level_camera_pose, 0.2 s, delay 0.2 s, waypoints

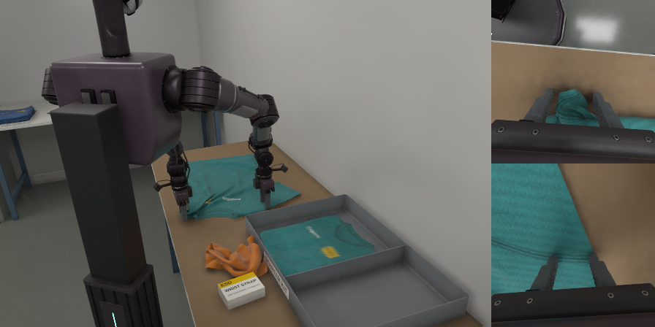R 42 825 1459, 0 100 0, 31 0 -95, 47. L -295 824 1391, 1 100 0, -31 0 95, 60. Base. Camera 1645, -2 40 92, 100 5 0
R510706615500600500531500405047 L426706598501600500469500595060 B500500500

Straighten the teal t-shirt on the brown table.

R511707615500600500530500405047 L426706598500600500469500595060 B500499500
